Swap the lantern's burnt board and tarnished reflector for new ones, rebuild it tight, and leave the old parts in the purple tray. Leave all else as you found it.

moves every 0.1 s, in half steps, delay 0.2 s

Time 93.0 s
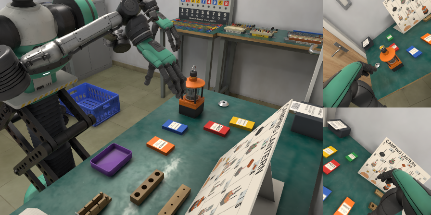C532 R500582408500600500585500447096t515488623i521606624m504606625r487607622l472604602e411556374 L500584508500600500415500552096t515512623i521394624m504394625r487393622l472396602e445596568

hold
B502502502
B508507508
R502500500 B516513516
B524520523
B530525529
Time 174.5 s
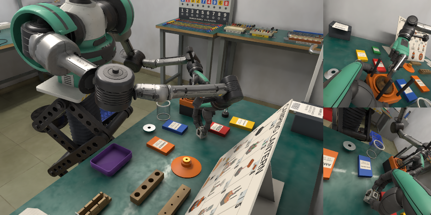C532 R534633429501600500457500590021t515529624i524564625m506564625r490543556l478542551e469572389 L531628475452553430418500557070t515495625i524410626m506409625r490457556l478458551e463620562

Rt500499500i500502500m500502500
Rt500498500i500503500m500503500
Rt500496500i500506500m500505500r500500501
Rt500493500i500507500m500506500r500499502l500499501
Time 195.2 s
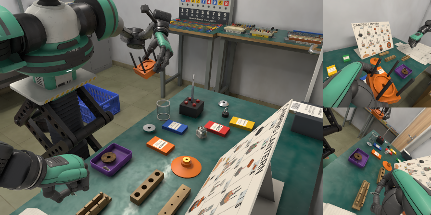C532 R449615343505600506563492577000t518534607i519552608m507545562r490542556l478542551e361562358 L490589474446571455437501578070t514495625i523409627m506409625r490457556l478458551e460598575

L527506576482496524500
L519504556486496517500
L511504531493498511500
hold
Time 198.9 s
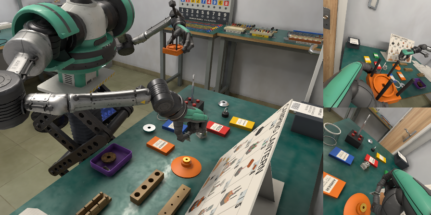C532 R521619400511599497575494565000t518535607i520552608m507545562r490543556l478542551e421563359 L515589520452553430417499556070t514495625i523409627m507409625r490457556l478458551e448606588

R539510594495532495500 Lt503475498
R534516582496530493500
R527520566496524493500
R515530539497514497500
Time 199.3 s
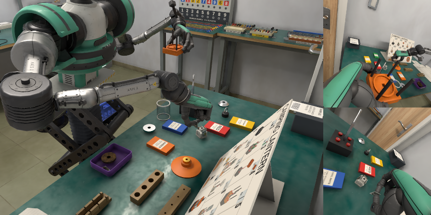C532 R529622420513599491588493547000t518535607i520552608m507545562r490543556l478542551e435568363 L515589520452553430417499556070t515495625i523409627m507409625r490457556l478458551e448606588

R507536514
R502526500
hold
R498500500
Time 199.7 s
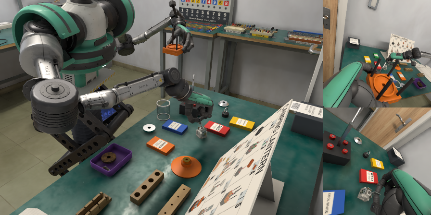C532 R532627427514598487591492540000t518535607i520552608m507545562r490543556l478542551e440573366 L515589520452553430417499556070t516495625i523409627m507409625r490457556l478458551e448606588

hold
hold
hold
hold
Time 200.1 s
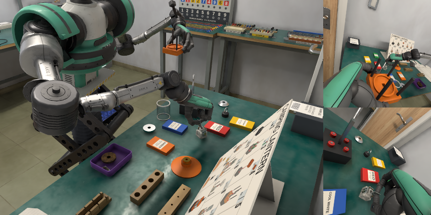C532 R532629427514598487591492540000t518535607i520552608m507545562r490543556l478542551e440573366 L515589520452553430417499556070t516495625i523409627m507409625r490457556l478458551e448606588

R500500498
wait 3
R500504500497506514500
R500510500492512525500
R500514500493508521500
R500516500496504509500
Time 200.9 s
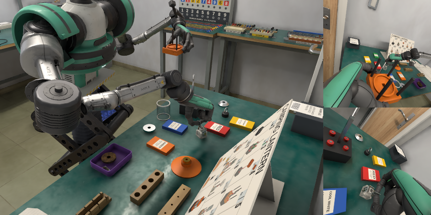C532 R532630427505599485593501536000t518535607i520552608m507545562r490543556l478542551e444573368 L515589520452553430417499556070t516495625i523409627m507409625r490457556l478458551e448606588

R498512500
hold
hold
hold
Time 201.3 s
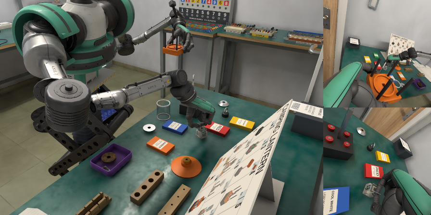C532 R531632427501598483594505534000t518535607i520552608m507545562r490543556l478542551e446573369 L515589520452553430417499556070t516495625i523409627m507409625r490457556l478458551e448606588

R502502499
R502506499502500500500
R500506500500500500500
R500504502498500500500
R501502502
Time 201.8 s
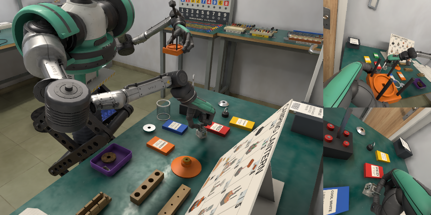C532 R532633426500599483594505534000t518535607i520552608m507545562r490543556l478542551e446574369 L515589520452553430417499556070t516495625i523409627m507409625r490457556l478458551e448606588

hold
R501500502
R499498504
Lt501475498m499512499
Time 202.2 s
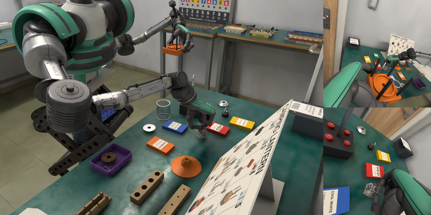C532 R532634427501598482594506534000t518535607i520552608m507545562r490543556l478542551e446574370 L515589520452553430417499556070t516495625i523409627m507409625r490457556l478458551e448606588

R500498502
R498500501502500500500
hold
hold
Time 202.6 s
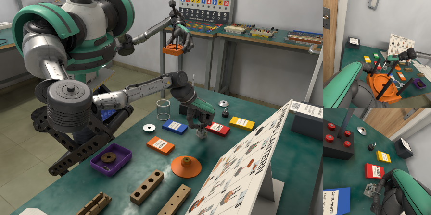C532 R532634427501599483594506534000t518535607i520552608m507545562r490543556l478542551e446574370 L515589520452553430417499556070t516495625i523409627m506409625r490457556l478458551e448606588

hold
R500500498504500501500
R500502498507500504500
R500504498511500505500
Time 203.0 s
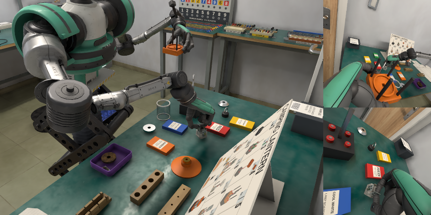C532 R532634427500599484594505534000t518535607i520552608m507545562r490543556l478542551e446574370 L515589520452553430417499556070t516495625i523409627m506409625r490457556l478458551e448606588

R501504496513500505500
R501504496513500505500 Lt500475498i500512500
R500502498511500505500
R500502498e500492498
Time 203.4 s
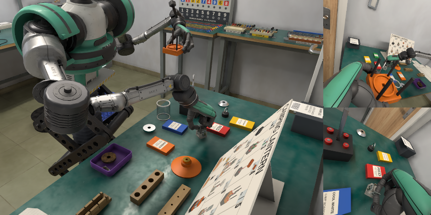C532 R532635427497600492594506535000t518535607i520552608m507545562r490543556l478542551e445574369 L515589520452553430417499556070t515495625i523409627m506409625r490457556l478458551e448606588

Re502492499
hold
hold
Rt501506496i500497498
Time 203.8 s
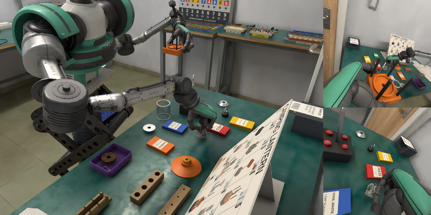C532 R532635427495600495593506535000t518535607i520552608m507545562r490543556l478542551e445573369 L515589520452553430417499556070t514495625i523409626m506409625r490457556l478458551e448606588

R500500500t500502499i500499500
Rt500499500i500501500
Rt500498500
Rt500497500i500502500
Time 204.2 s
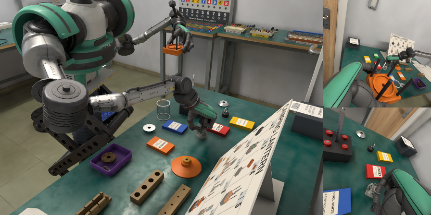C532 R532635427495600495593506535000t518535607i519552608m507545562r490543556l478542551e445573369 L515589520452553430417499556070t514495625i523409626m506409625r490457556l478458551e448606588

Rt500497500i500503500
Rt500495500i499508500m500499502r500499501l500499501
Rt500498500i499509500m500499506r500500503l500499504
Rt500501500i499505501r500499504l500499503
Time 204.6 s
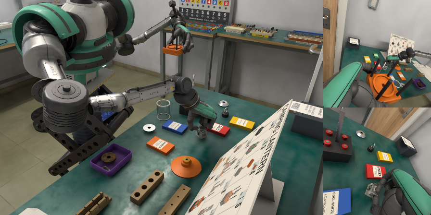C532 R532635427495600495593506535005t518531607i519557607m507545563r490543556l478541552e445573369 L515589520452553430417499556070t514495625i523409626m506409625r490457556l478458551e448606588

Ri499502501m500500506l501498503
Rt500502500m500500506r500497504l501498503
Rm500499505r500498504l501499503
Rm500500502
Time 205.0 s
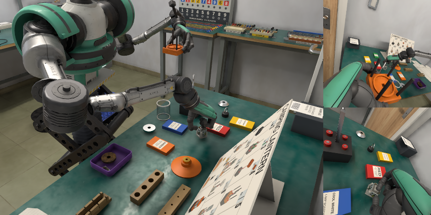C532 R532635427495600495593506535006t518532607i518561608m507544571r490541561l478539556e445573369 L515589520452553430417499556070t514495625i523409626m506409625r490457556l478458551e448606588

R500498500m500500501r500500502l500500502
R500496500i499502501r500500502
R500484500
R500474500i500500499
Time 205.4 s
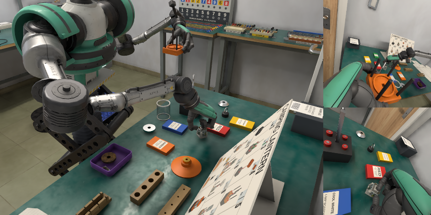C532 R532635427495600495593506535005t518532607i518562608m507544573r490540564l478538559e445573369 L515589520452553430417499556070t514495625i523409626m506409625r490457556l478458551e448606588

R498480500 Lt502475498i499512500
Ri500499500
hold
hold
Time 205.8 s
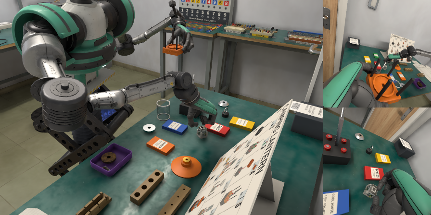C532 R532631427495600495593506535006t518532607i518562608m507544574r490540565l478538559e445572368 L515589520452553430417499556070t515495625i523409626m506409625r490457556l478458551e448606588

R509484513500498500500t499494500i499506500
R518472529500494500500t499489501i499511500
R533482557502490500500t498485502i498515500
R548502582502488499500t498487502i498512502
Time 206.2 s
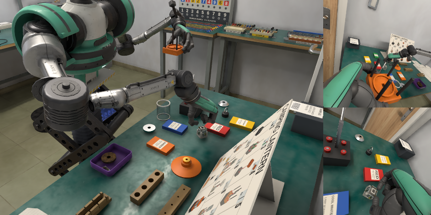C532 R533628430495600495593506537014t517526607i517568608m507544574r490540565l478538559e447572370 L515589520452553430417499556070t515495625i523409626m506409625r490457556l478458551e448606588

R556512594503486497500
R556512594503486497500e568510566
R554512593503486497500e565506571
R554512593501486496500i500501500
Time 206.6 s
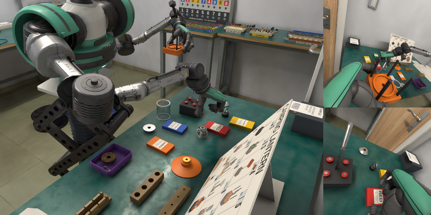C532 R543629446496600497589505545033t515514609i515579610m507544574r490540565l478538559e458574378 L515589520452553430417499556070t515495625i523409626m506409625r490457556l478458551e448606588

R553514595503486497500
R555514596503488497500
R556514594503488497500
R553512589503486497500
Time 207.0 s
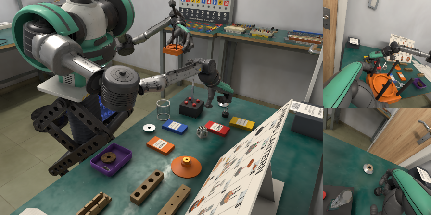C532 R556632468498600498584503555033t515514609i515580610m507544574r490540565l478538559e474576400 L515589520452553430417499556070t515495625i523409626m506409625r490457556l478458551e448606588

R540510571501488496500
R529506550501492496500
R517502525
R506500508
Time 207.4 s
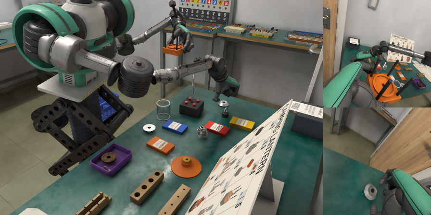C532 R564635483499600499579502561033t515514609i515580610m507544574r490540565l478538559e479577415 L515589520452553430417499556070t515495625i523409626m506409625r490457556l478458551e448606588

hold
hold
R500520498500500498500
R501538496e497510503
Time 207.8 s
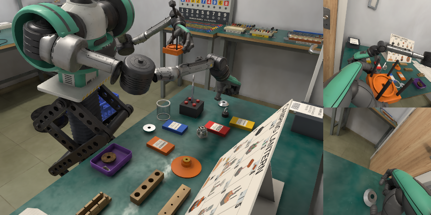C532 R566635485500600499579501562033t515514609i515580610m507544574r490540565l478538559e480577420 L515589520452553430417499556070t515495625i523409626m506409625r490457556l478458551e448606588

R500542498
R500532498
R498518500
hold
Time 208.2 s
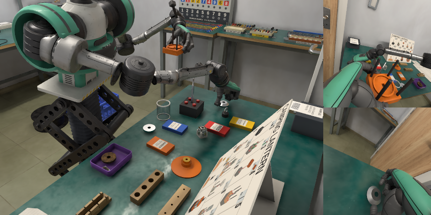C532 R566643484500600499578500562033t515514609i515580610m507544574r490540565l478538559e479580422 L515589520452553430417499556070t515495625i523409626m506409625r490457556l478458551e448606588

R500500500
Rt501503498i501497498
Rt501509498i501491498
Rt501503500i500499500
Rt500503498i500497498m500500499r500501499l501501499
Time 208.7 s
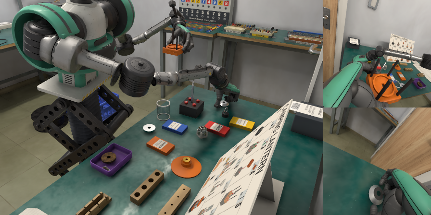C532 R566643484501600499579500562032t515514608i516580609m507544574r490540565l478538559e479580422 L515589520452553430417499556070t515495625i523409626m506409625r490457556l478458551e448606588

Rt500503499i500497498m500500497r500501498l501501498
Rt501504498i501495498r500500497l501500497
Rm500500497r500500497l500500497
Rm500500497r500500497
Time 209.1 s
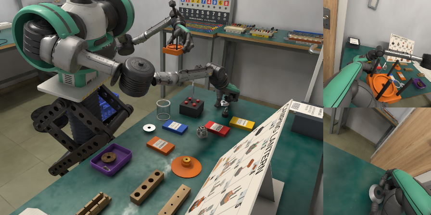C532 R566643484501600499579500562025t516520607i516575607m507544572r490541564l479539558e479580422 L515589520452553430417499556070t515495625i523409626m506409625r490457556l478458551e448606588

Rt500504499i500496499m500500497l500501498
R498498500t500505499i501495499m500500497r500501498
R499480498t500506499m500500497r500501498l500501498
R498458493
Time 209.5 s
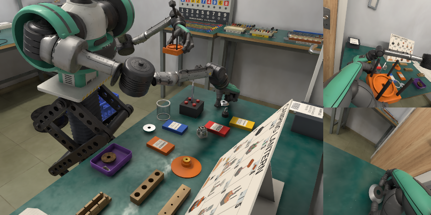C532 R566643484501600499578500562025t517520606i516575607m507544568r490540561l479540555e479580422 L515589520452553430417499556070t515495625i523409626m506409625r490457556l478458551e448606588

R485444468i501494499m500500497r500501497l500501498
R468444439500496500500
R458448418500494500500
R454454411500494500500t501507498m500501499r499501499l500501499e463482398 L499498494
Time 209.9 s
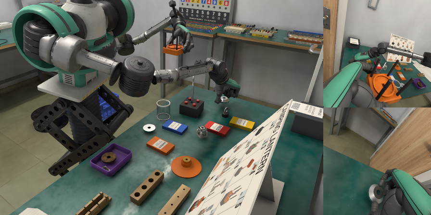C532 R565636482501600499579500562024t516520607i517574608m507544565r490541558l478541553e479578416 L515589520452553430417499556070t515495625i523409626m506409625r490457556l478458551e448606588

R452462408502494500500e456482403 L507496479
R450468408501494502500 L514494460
R451478404500494502500 L523490438
R450486401500494502500 L529488421
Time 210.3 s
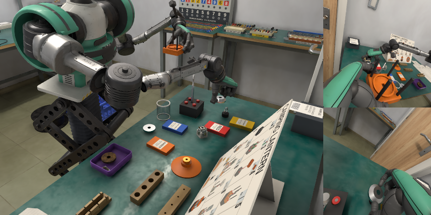C532 R554626461502600500576499565025t516520607i517575608m507545563r489543557l478542551e469574390 L516589517452553430417499556070t515495625i523409626m506409625r490457556l478458551e451605588

R450496401500494502500 L534486411
R450504401500494502500e431494438 L534486411
R450508401500494502500e429492444 L534486411
R449508403502494500500e428494450 L534486411
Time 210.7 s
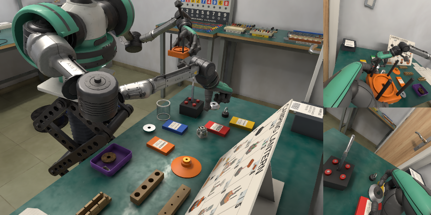C532 R544623441502600499573499568025t516520607i517575608m507545563r489543556l478542551e455573375 L522587500451553431418499557070t515495625i523409626m506409625r490457556l478458551e466601589

R449510403502494500500 L532486411
R450510401500494502500 L531492415
R450508401500494502500 L523516440
R449508403500494502500 L512540468
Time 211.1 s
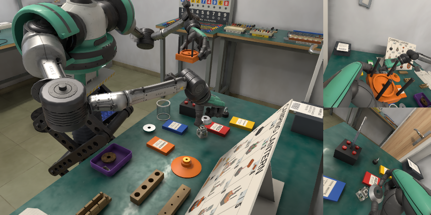C532 R534625423502600500570499571025t516520607i517575608m507545563r489543556l478542551e443573367 L528584484451553431418499557070t515495625i523409626m506409625r490457556l478458551e479598586

R449508405500494502500 L505548489
R452508410500494500500 L500538498
R462506427500496500500e458484488 L500522500
R473504448500496502500
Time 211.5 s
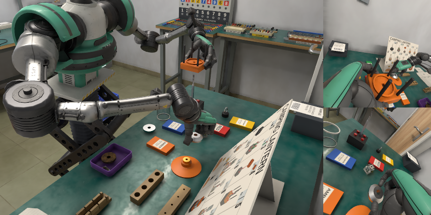C532 R522627399501600500567499574025t516520607i517575608m507545563r489543556l478542551e425570361 L532592475452553430418499557070t515495625i523409626m506409625r490457556l478458551e482601580

R488500472
hold
R500500500
R500500502
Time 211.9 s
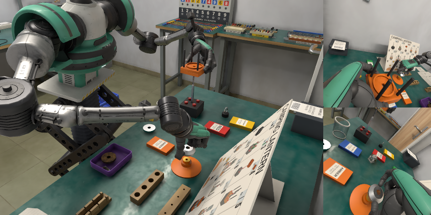C532 R517628390501600500565499576025t516520607i517575608m507545563r489543556l478542551e421569360 L532594475452553430418500557070t515495625i523409626m506409625r490457556l478458551e482601580

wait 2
R499518498501500496500 L496508501500492498500
R497534495504500493500 L494516501503486497500
R497536497 L496520501503488497500
R498526500t501505499i500495498 L498520500
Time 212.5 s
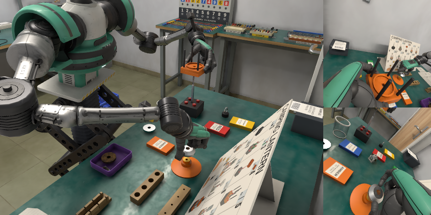C532 R517629390502600500565499576025t516520607i517575608m507545563r489543556l478542551e421569360 L532594475454553429416500555070t515495625i523409626m506409625r490457556l478458551e481601581

R500516500t500502500i500498500 L500534500
R500502500t500499500i500501500 L500546500
R500482500t499499500i500502500 L500542500
R500462500t499498501i500503500 L500532500
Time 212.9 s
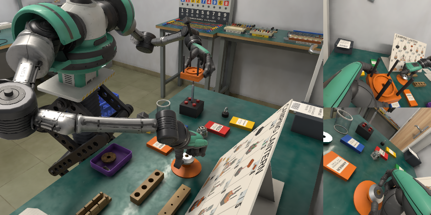C532 R517635390504600502565496576025t516520606i516575608m507545563r489543556l478542551e420571360 L531600475458555428414501550070t515495625i523409626m506409625r490457556l478458551e477602583

R500454500t499494504i499505503m500499504r500498502l500499501 L500524500
R498458500t500495503m500499506r500499504l501497503 L500522500
R498474501t500496501m500500506l500499503 L500526500
R500490500m500500506r500499507l501499505 L500534500
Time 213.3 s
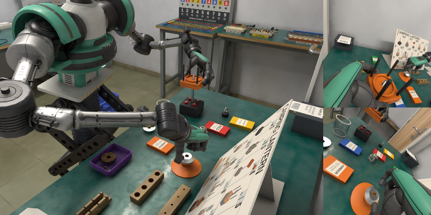C532 R517628390504600501565497576031t515516609i516579610m507544565r490541558l478541552e419569360 L531608475458555428414501550070t515495625i523409626m506409625r490457556l478458551e474604582

Rm500500505 L500544500
Ri500500499l501499504 L500550500
L498542500
Rm500500501 L500530500
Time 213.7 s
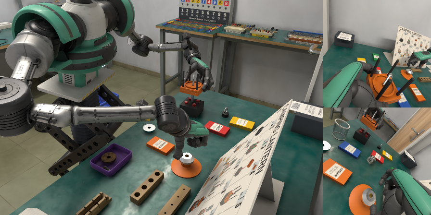C532 R517626390504600501565497576034t516513609i516580611m507544572r490540564l478540557e419568360 L531615475458555428414500551070t515495625i523409626m506409625r490457556l478458551e472606581

L500516500
hold
hold
hold
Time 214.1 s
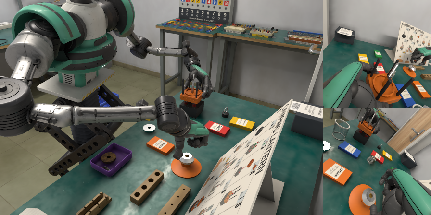C532 R517626390504600501565497576034t516513609i516580610m507544574r490540566l479539559e419568360 L531622475458555428414500551070t515495625i523409626m506409625r490457556l478458551e470608580

Rt500499501i500501502m500500501
Rt501496507i500507509m499501512r500499505l501500502
Rt501488513i502516514m498510532r500501525l501498515
Rt499480512i504520511m498539546r497527550l499509538
Rt500480506i505514504m498559535r498554549l493541545
Rt500489501i504507500m500543516r498562526l491561526
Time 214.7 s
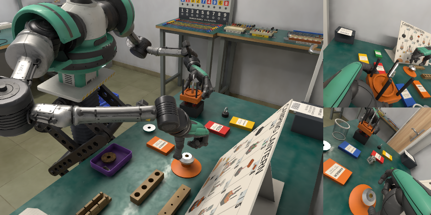C532 R517626390504600501565497576045t516508617i516590621m506545590r490538575l479538564e419568360 L531622475458555428414500551070t515495625i523409626m506409625r490457556l478458551e470607581

Rt500495499m500524501r501535505l495549504
Rm500510499r500518497l499527493
hold
Rr500505499l500505498
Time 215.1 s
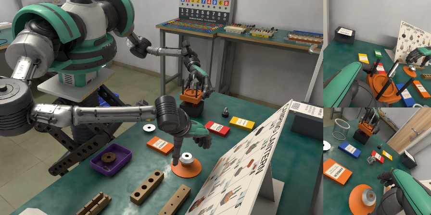C532 R517626390504600501565497576096t516489623i521605624m504600626r487600623l471594607e419568360 L531622475458555428414500551070t515495625i523409626m506409625r490457556l478458551e470607581

hold
hold
hold
hold
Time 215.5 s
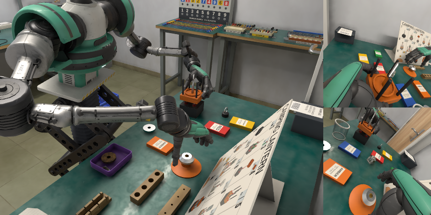C532 R517626390504600501565497576096t516488623i521606624m504606625r488607621l472604603e419568360 L531622475458555428414500551070t515495625i523409626m506409625r490457556l478458551e470607581

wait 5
R500502502t499509501i500493501m500496500r500496500l500497502
R500504502t499514501i500487501m500490500r500491500l500493504
R500506502500500502500t500516501i500486500m500487500r500488500l501490505
R500506500t500514500i500488500m500487500r500488500l501490504
R500504500t500507500i500494500m500487500r500488500l500490503
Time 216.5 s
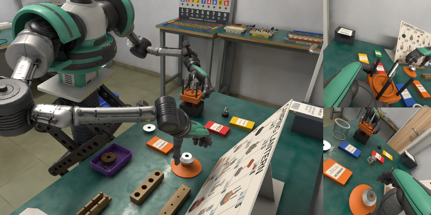C532 R517627390503600501565497576078t515501624i521593625m504597625r488598622l472596607e420569360 L531622475458555428414500551070t515495625i523409626m506409625r490457556l478458551e470607581

R498504501500502502500t500505500i500494500m500495500r500489500l500495501
R498504501i500496500m500495500r500495500l500499499
R500504502498500501500t500505500i500498500m500500501r500497500l499501499
R500506500t500509500i500497500m500499500l499502498
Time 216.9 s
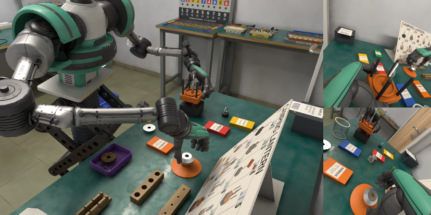C532 R517628390502600501566498575060t515510624i521584625m504586625r488584622l474583611e420569360 L531622475458555428414500550070t515495625i523409626m506409625r490457556l478458551e470607581

R500506500t500501500i500499500l499503498
R498506501500500502500t500497500m500497500
R498504501m500498500
R500506502
